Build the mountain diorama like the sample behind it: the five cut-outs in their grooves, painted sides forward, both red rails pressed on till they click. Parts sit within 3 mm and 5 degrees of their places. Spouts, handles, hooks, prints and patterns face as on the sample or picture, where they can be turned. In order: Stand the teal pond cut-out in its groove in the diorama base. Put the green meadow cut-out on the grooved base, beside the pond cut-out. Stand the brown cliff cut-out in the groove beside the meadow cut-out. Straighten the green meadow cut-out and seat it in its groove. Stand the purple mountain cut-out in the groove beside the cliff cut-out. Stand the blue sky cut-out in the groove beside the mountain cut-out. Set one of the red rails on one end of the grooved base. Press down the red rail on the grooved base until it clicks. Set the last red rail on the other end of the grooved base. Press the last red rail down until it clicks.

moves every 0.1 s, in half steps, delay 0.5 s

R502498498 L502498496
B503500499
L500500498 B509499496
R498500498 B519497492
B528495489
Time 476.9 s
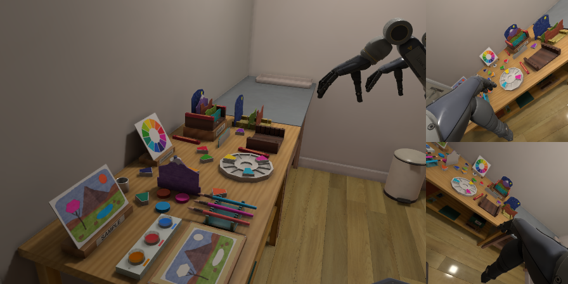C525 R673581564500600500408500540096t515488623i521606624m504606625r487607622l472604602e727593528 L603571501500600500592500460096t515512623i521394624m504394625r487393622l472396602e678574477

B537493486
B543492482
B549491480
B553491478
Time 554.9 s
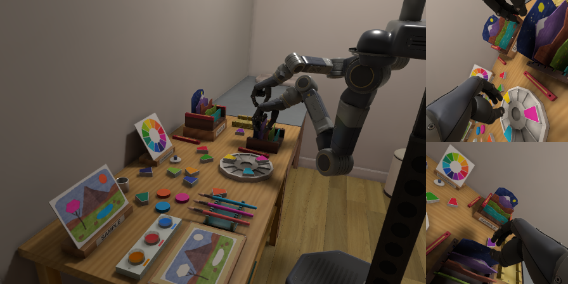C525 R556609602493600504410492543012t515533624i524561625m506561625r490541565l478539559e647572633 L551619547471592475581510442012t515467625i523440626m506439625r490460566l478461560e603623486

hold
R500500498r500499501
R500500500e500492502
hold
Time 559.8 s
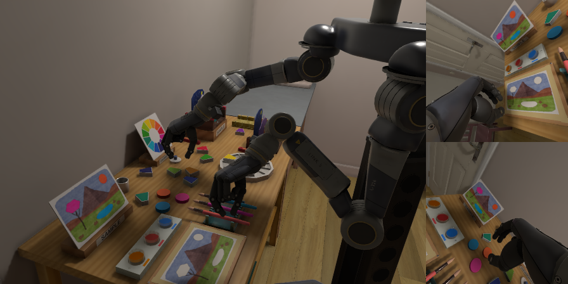C525 R477612473492600501400492500033t515523624i524571625m506571625r490540566l478539559e525575549 L511619411497592462598510516012t515467625i523440626m506439625r490460566l478461560e591623405

R506516575502538500500e528514521
R508514575500538500500e528514521
R509514573500538500500e528514519
R507514573502538500500e526512517
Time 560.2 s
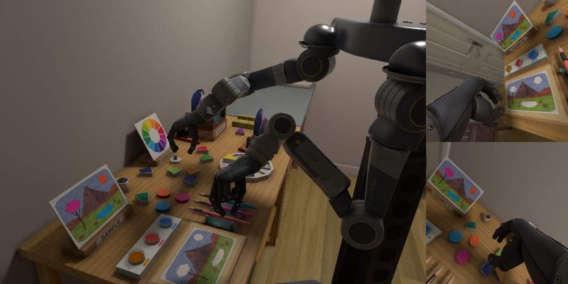C525 R478615489493600503405492529033t515523624i524571625m506571625r490540566l478539559e531578555 L511620411497592462598510516012t515467625i523440626m506439625r490460566l478461560e592622405

R506514575502538500500e527512515
R508516575500538500500e529512515
R509514573500538500500e527510515
R509514573502538500500e525510513
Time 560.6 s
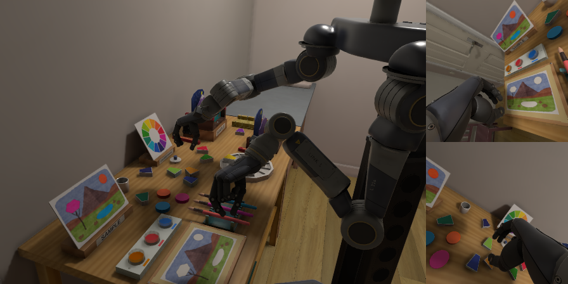C525 R480619506494600505417492555033t515523624i524571625m506571625r490540566l478539559e537582560 L511620411497592462598510516012t515467625i523440626m506439625r490460566l478461560e592622405

R507514573502538500500e523510510
R506514575502538500500e521510508
R508514575500538500500e521508508
R507514573500538502500e517508506
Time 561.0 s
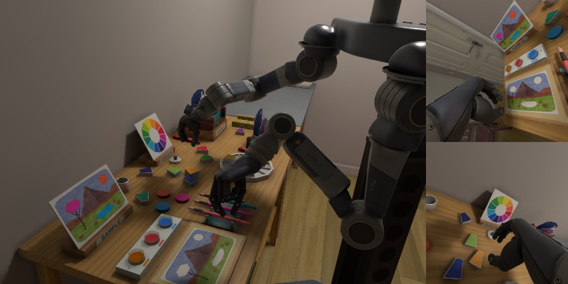C525 R481622522495600506436492576033t515523624i524571625m506571625r490540566l478539559e544584564 L511619411497592462598510516012t515467625i523440626m506439625r490460566l478461560e592622405

R507514573502538502500e514506505
R509514573502538500500e512504503
R508512575500538500500e510504503
R507512573500538500500e506502501
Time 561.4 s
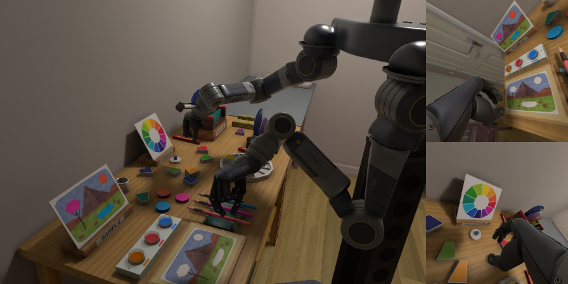C525 R482626539498600508460492591033t515523624i524571625m506571625r490540566l478539559e549586566 L511619411497592462598510516012t515467625i523440626m506439625r490460566l478461560e592622405

R507514573502538500500e502502500
R509514573502538500500
R508514575502538502500
R507512573502536502500
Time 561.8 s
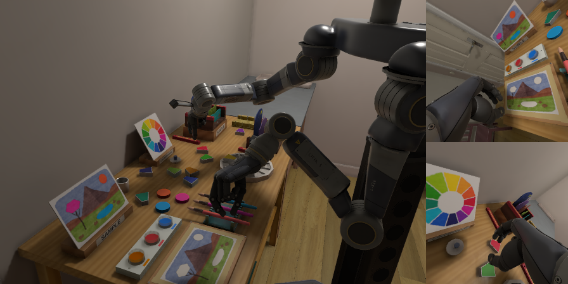C525 R484629555499600508488492599033t515523624i524571625m506571625r490540566l478539559e553588567 L511619411497592462598510516012t515467625i523440626m506439625r490460566l478461560e592622405

R507518567500534500500e486492499
R506522557500532500500e482490496
R504526537502524500500
R503528514502512500500
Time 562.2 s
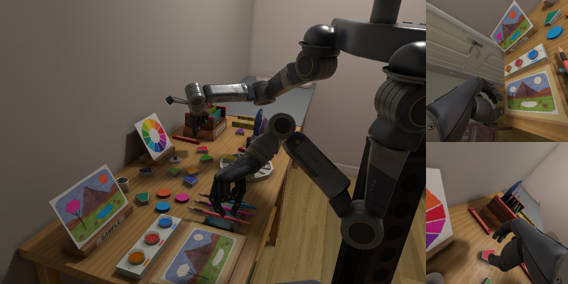C525 R485633572502600508517492598033t515523624i524571625m506571625r490540566l478539559e553588567 L511619411497592462598510516012t515467625i523440626m506439625r490460566l478461560e592622405

R504518502
R502506498500502502500
hold
R502498498500500500500
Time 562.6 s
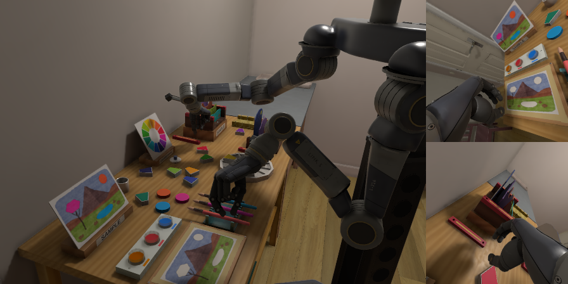C525 R486637586504600508541492591033t515523624i524571625m506571625r490540566l478539559e550587566 L511619411497592462598510516012t515467625i523440626m506439625r490460566l478461560e592622405

hold
hold
hold
hold
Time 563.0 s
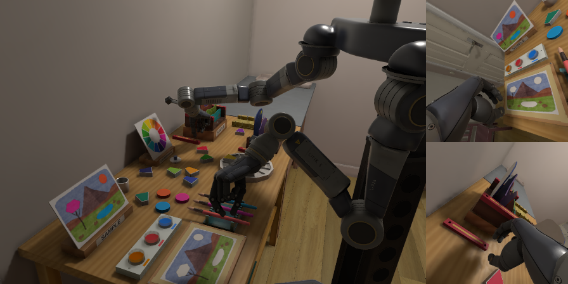C525 R486641587504600508544491589033t515523624i524571625m506571625r490540566l478539559e550588565 L511619411497592462598510516012t515467625i523440626m506439625r490460566l478461560e592622405

R502496496
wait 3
R502510500
R504522504
R503534506
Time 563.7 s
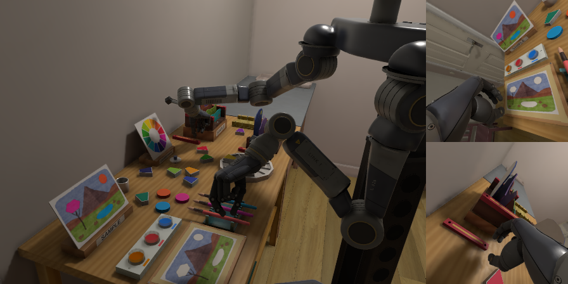C525 R486641587504600508544491589033t515523624i524571625m506571625r490540566l478539559e550588565 L511619411497592461598510516012t515467625i523440626m506439625r490460566l478461560e592622405

R504540504
R504536502
R502526500
R499514494502504500500
